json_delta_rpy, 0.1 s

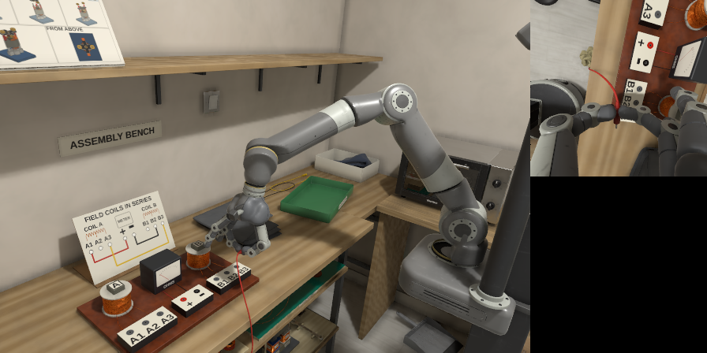R 518 430 157, 7 17 -98, 98 16 10, 3, tips 0 -16 158, 30 94 176, 0 10 161, -30 95 176. Base. Camera -103 1121 743, 58 -73 -36, -77 -64 5

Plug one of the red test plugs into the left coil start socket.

{"arm": {"position": {"x": 0.9, "y": 11.3, "z": 1.2}, "rotation": {"roll": 2.8, "pitch": 0.0, "yaw": -5.0}, "grip": 0.00}}
